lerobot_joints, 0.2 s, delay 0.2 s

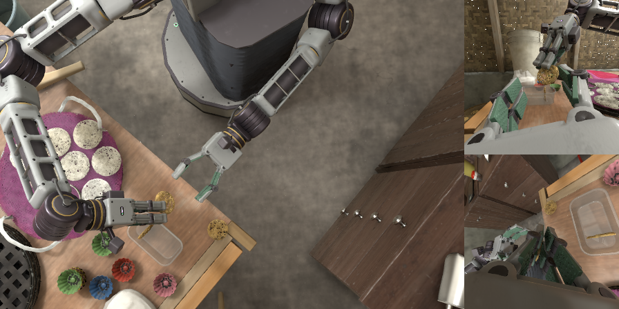R joints -27 79 44 99 -63 82 24, 508 -501 162, 36 58 -73, -19 -72 -67, 6. L joints 41 -8 -64 84 -130 11 0, 489 -405 132, 28 -95 11, -93 -24 27, 70. Torso joints 144. Camera 560 -324 1061, -9 5 -99, 52 86 0
{"right_j1.pos": -26.8, "right_j2.pos": 78.6, "right_j3.pos": 44.0, "right_j4.pos": 98.9, "right_j5.pos": -62.6, "right_j6.pos": 82.4, "right_j7.pos": 23.5, "right_grip.pos": 5, "left_j1.pos": 40.7, "left_j2.pos": -8.0, "left_j3.pos": -64.4, "left_j4.pos": 83.7, "left_j5.pos": -129.8, "left_j6.pos": 10.7, "left_j7.pos": 0.5, "left_grip.pos": 63, "t1.pos": 144.4}

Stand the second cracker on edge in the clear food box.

{"right_j1.pos": -28.9, "right_j2.pos": 78.3, "right_j3.pos": 47.5, "right_j4.pos": 106.4, "right_j5.pos": -80.8, "right_j6.pos": 79.9, "right_j7.pos": 41.0, "right_grip.pos": 4, "left_j1.pos": 42.5, "left_j2.pos": -8.1, "left_j3.pos": -60.9, "left_j4.pos": 84.1, "left_j5.pos": -133.7, "left_j6.pos": 21.3, "left_j7.pos": 2.0, "left_grip.pos": 63, "t1.pos": 144.4}
